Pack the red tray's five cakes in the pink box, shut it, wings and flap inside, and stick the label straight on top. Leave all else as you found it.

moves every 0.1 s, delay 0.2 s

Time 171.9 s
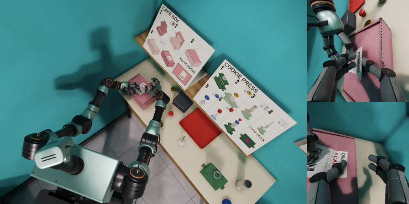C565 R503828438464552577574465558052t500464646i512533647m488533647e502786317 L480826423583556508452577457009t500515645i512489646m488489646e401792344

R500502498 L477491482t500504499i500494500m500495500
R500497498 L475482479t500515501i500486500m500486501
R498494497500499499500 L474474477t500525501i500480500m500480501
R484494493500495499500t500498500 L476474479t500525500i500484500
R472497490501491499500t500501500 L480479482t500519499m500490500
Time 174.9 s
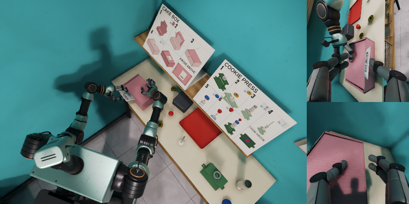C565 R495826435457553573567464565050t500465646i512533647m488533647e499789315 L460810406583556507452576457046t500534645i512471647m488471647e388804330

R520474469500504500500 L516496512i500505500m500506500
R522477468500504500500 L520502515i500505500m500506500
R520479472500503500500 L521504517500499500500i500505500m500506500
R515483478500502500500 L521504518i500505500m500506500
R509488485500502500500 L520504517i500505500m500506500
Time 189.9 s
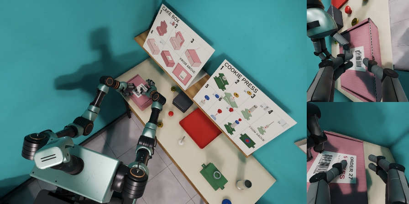C565 R494828434459553575569465563051t500465645i512533647m488533647e497790314 L472825419567574506434563459025t500522646i512479647m488479647e402793342

R486502504 L471480487
R494505501 L474481489
R499505499t500501500 L483486492
R500502498 L490491494
R500497498500499500500 L495495497
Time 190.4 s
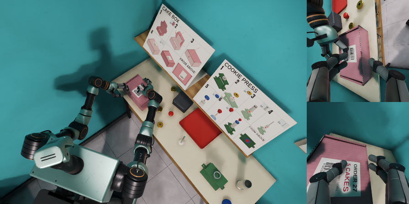C565 R488828437459553574568464564050t500466645i512533647m488533647e494789316 L457815412567574506434564460049t500534646i512468647m488467647e393799337

R497491497500496500500
R489488493500491500500
R482489489501486500500
R482498488501486500500
R487508491500490500500
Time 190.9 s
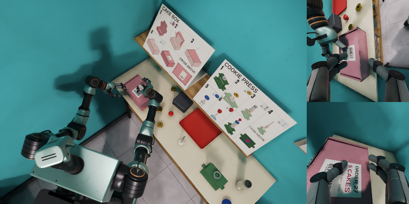C565 R486826436454553571564464568050t500466646i512533647m488533647e494789316 L455813411567574506434563459049t500534646i512468647m488467647e391799337

R493511495500494500500
R498509498
R500505499
R500502498
R501498497
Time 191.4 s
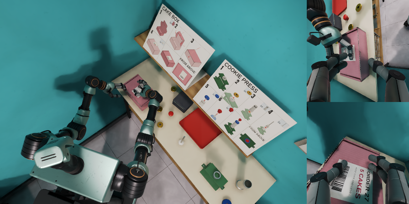C565 R480828432443553563552464577050t500466645i512533647m488533647e495787318 L454813411567574506434563459049t500534646i512468647m488467647e391799337

R503494495t500498500
R508494490
R511497484
R508502487
R504506494
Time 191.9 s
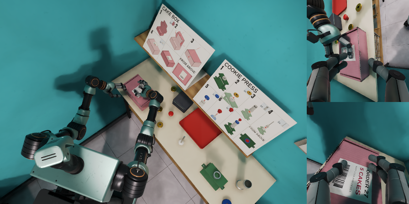C565 R482827430443553563552464577050t500466645i512533647m488533647e496789316 L455813411567574506434563459049t500534646i512468647m488467647e391799337

R501505498
R500502499
R501498498
R503494496t500500501
R507494490
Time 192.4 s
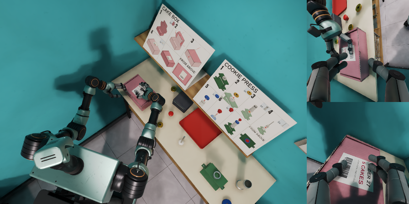C565 R484828427443552563552464577050t500466645i512533647m488533647e497791313 L454813411567574506434563460049t500534646i512468647m488467647e391799337

R510497484500500500500
R508502487
R504506494
hold
R500503499
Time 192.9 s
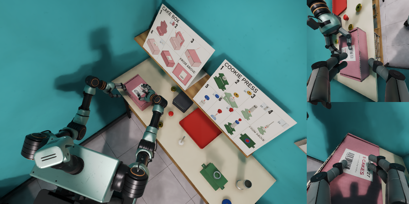C565 R488828422443553563553464577050t500466646i512533647m488533647e498794309 L455813411567574506434563460049t500534646i512468647m488467647e391799337

Rt500499500
hold
hold
R502498501500501499500t500498500
R505494503500502499500
R515493509500506499500
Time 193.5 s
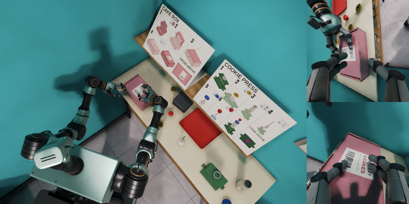C565 R488828422443553563553465577049t500467646i512533647m488533647e498794309 L454813411567574506434563460049t500534646i512468647m488467647e391799337

R522496513501510500500t500500499
R517502510501508500500t500501500
R507506503
R501504500
hold
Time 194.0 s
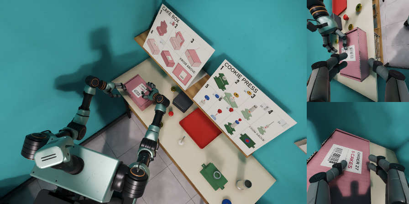C565 R495828428450553569561464571050t500466645i512533647m488533647e501792311 L455813411567574506434563460049t500534646i512468647m488467647e391799337

hold
Rt500499500
hold
hold
R501493498t500499501 L500499500
R503483496t500494501i500504500m500504500
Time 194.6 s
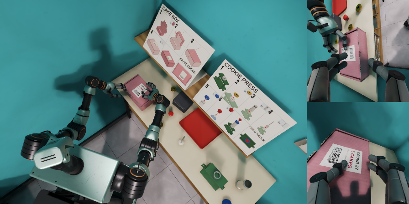C565 R495828428450552569561464571050t500466645i512533647m488533647e501792311 L454813411567574506434563460049t500534646i512468647m488467647e391799337

R509473489t500494500i500505500m500505500
R515470479t500496500
R520469473500500500500
R522471472
R521475474
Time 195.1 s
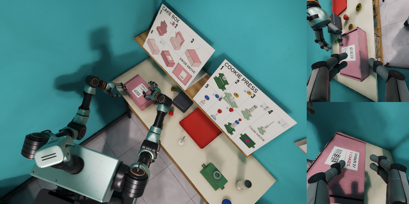C565 R500819423451553569561464571059t500461646i512537647m488537647e503795307 L455813411567574506434563459049t500534646i512468647m488467647e391799337

R517480478
R512485484
R508489489
hold
R500497498
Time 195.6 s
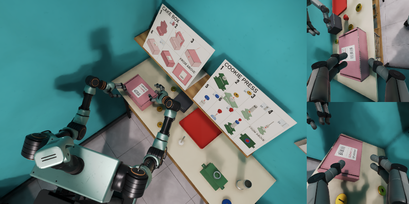C565 R510807411451553569561464571060t500460646i512538647m488538647e512797299 L455813411567574506434563459049t500534646i512468647m488467647e391799337

hold
hold
hold
R500499499
hold
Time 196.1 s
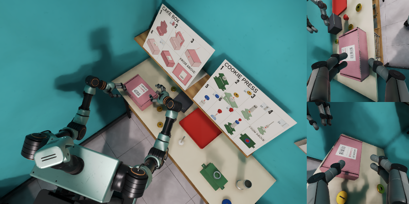C565 R511806410451553569561464571060t500460646i512538647m488538647e513797298 L455813411567574506434563459049t500534646i512468647m488467647e391799337

hold
hold
hold
hold
hold
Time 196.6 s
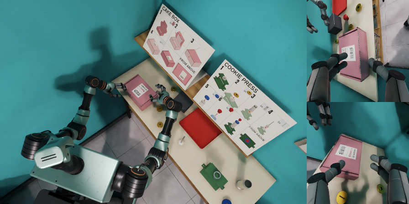C565 R511806410451553569561464571060t500460646i512538647m488538647e513797298 L455813411567574506434563460049t500534646i512468647m488467647e391799337

done
